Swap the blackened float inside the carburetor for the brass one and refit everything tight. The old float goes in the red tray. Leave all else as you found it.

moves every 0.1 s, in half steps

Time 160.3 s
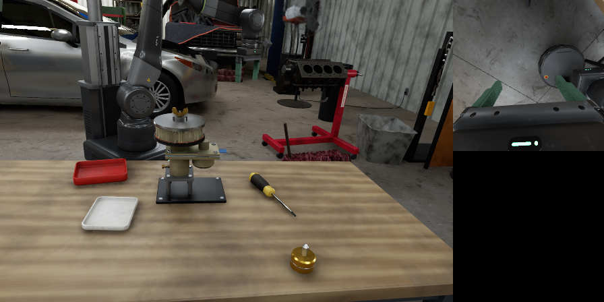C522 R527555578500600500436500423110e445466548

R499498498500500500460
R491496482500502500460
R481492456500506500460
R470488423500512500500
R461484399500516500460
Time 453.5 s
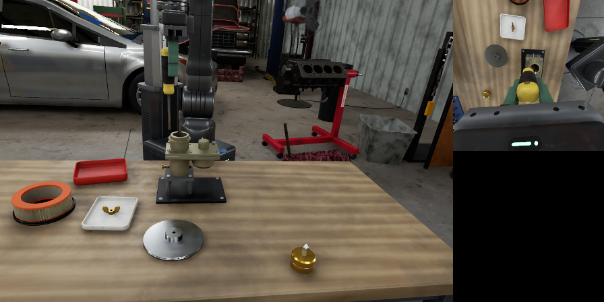C522 R473529432500600500485500599031e482465523

R500516496498614501500
R498516496498614501500
R498518496500616500500
R497522499500616500500
R497522499498608501500
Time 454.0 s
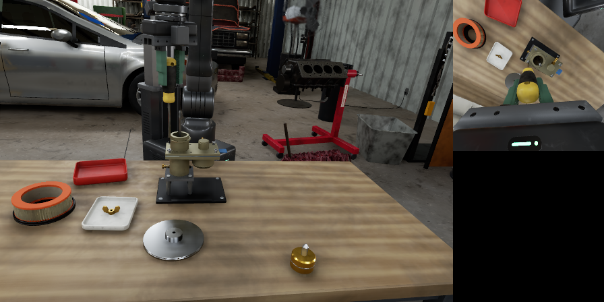C522 R473533430500600501573500569031e482466521

R498512501498568501500
R501502502500524500500
R501498502
R501498502500500500500
hold
R501502502
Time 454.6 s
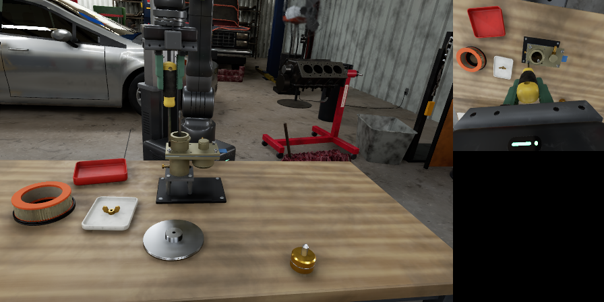C522 R472536430500600500594500534031e482466521

R500504500
R500508500
R501512502500492500500
R504508505500452500500
R505504506500408500500
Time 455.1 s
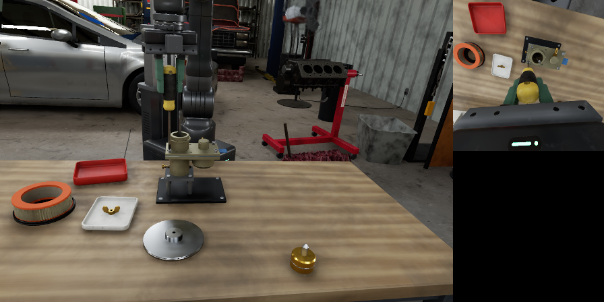C522 R472538430500600500588500547031e482466521

R505504506500386500500
R506504508500380500500
R504504509500380500500
R502504508500380500500
R500502509500382500500
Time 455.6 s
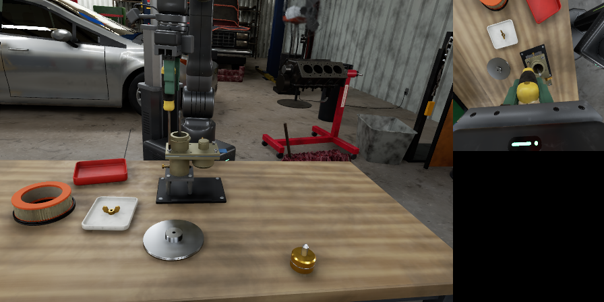C522 R473538431500600499511501599031e482465523

R500502509500382500500
R497502508500380500500
R496502506502380499500
R495502504502382499500
R495502504501382502500
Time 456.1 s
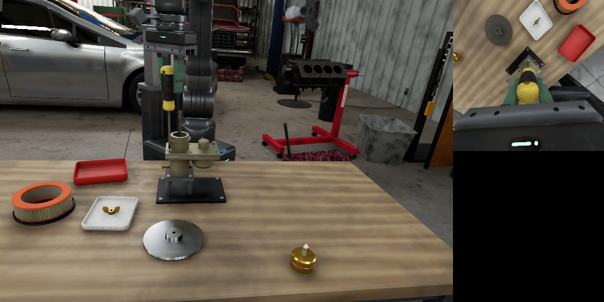C522 R472538433500600500416501555031e482465524

R495502504500380500500
R495502503500380500500
R494502501500380500500
R495502498501380502500
R496502497501382502500
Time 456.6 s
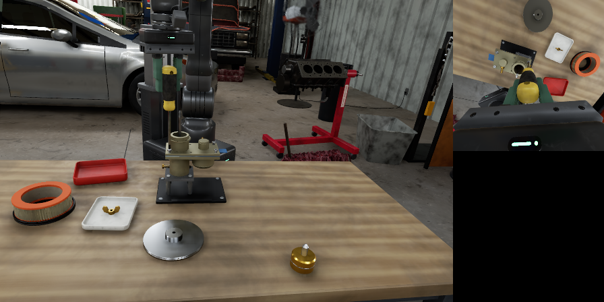C522 R471538433501600500419500441031e482465524

R496502497501382502500
R498502496500380500500
R498502496500380500500
R500502496501380502500
R502502495501382502500
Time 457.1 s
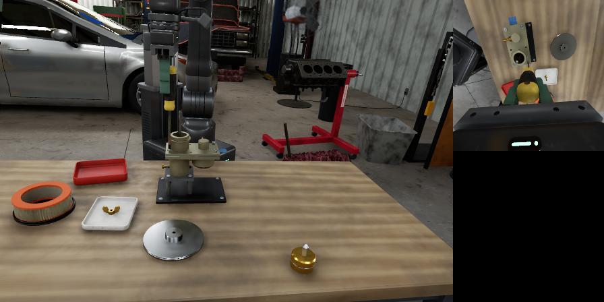C522 R470538431500600500516500401031e482465522

R505502496500382500500
R505502496500380500500
R505502497500380500500
R506502499500388500500
R505502502500430500500
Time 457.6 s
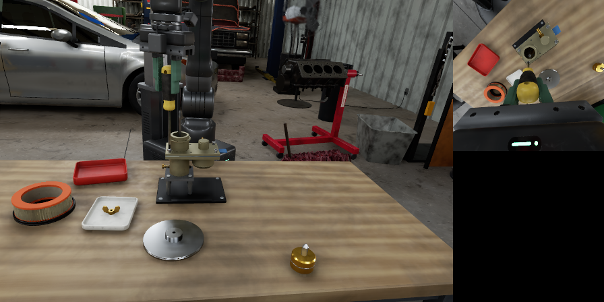C522 R471538430500600500595500468031e482466520

R504502503500474500500
hold
hold
hold
R501496502
R501484502
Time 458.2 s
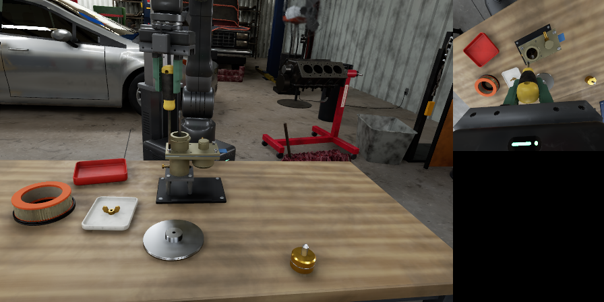C522 R471538430500600500598500479031e482466521

R501454502
R499432507
R493446528
R487476548
R491494560
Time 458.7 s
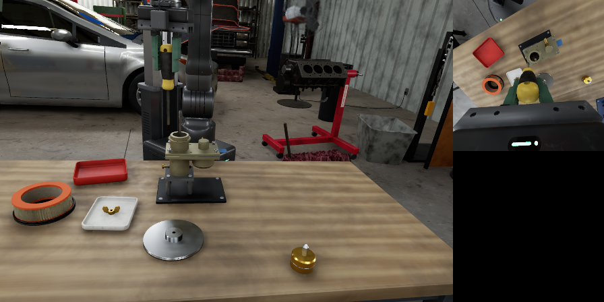C522 R470527435500600500598500479031e481465526

R499506558
R502534541
R502558519
R500546504
R501516502
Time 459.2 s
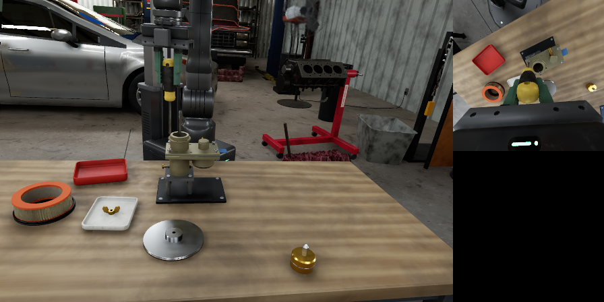C522 R469536443500600500598500479031e481464534

hold
hold
R503502501
R503504501499502503500
R503510501
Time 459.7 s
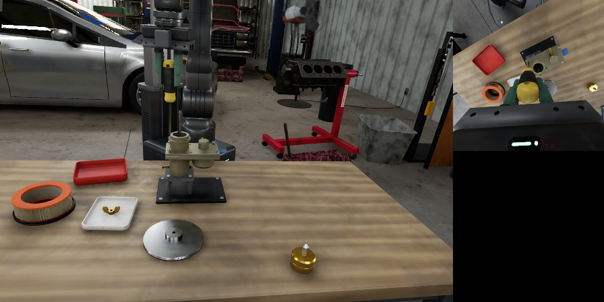C522 R470537443499600500597501478031e481464534

R503512501500508500500
R498508501500546500500
R495506504500588500500
R494506505500608500500
R494504507500612500500
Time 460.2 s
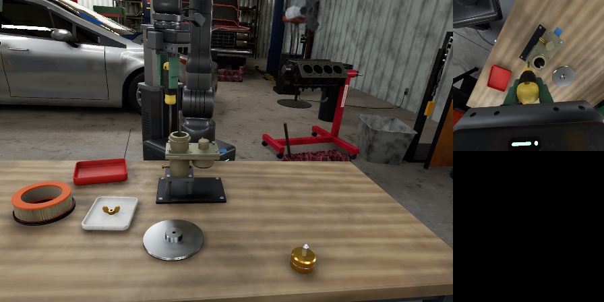C522 R469538443500600500565500424031e481464534

R497504508500614500500
R498504510501614502500
R500504509501614502500
R500504509502614499500
R502504508502614499500
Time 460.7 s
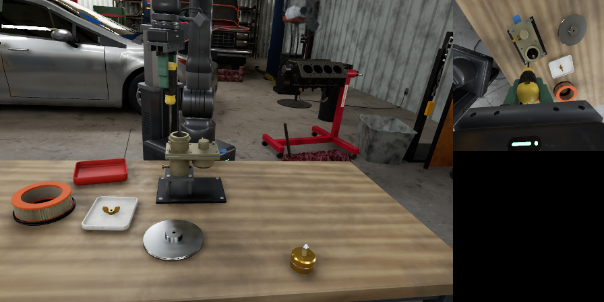C522 R468538445500600500466500406031e481464535

R504504509503614501500
R506504508503614501500
R506504508502614499500
R507504506502614499500
R509504505502614499500
